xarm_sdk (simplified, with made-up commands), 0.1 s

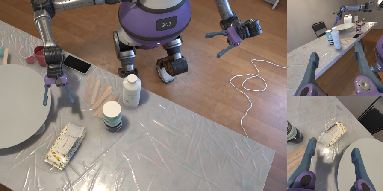R 487 -624 222, 64 -15 -75, -18 -98 3, 100. L 433 123 283, 9 -98 -15, -99 -10 4, 100. Camera 1147 -517 1487, -41 18 -89, 31 95 5
right.set_servo_cartesian([486.5, -624.1, 222.4, 177.5, -41.0, -9.0])
right.set_gripper_position(850)
left.set_servo_cartesian([433.0, 123.3, 283.3, 165.6, -81.1, -70.3])
left.set_gripper_position(850)

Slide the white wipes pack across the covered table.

right.set_servo_cartesian([482.0, -629.6, 211.5, 179.2, -40.1, -11.1])
left.set_servo_cartesian([433.1, 123.0, 283.3, 165.4, -81.1, -70.1])
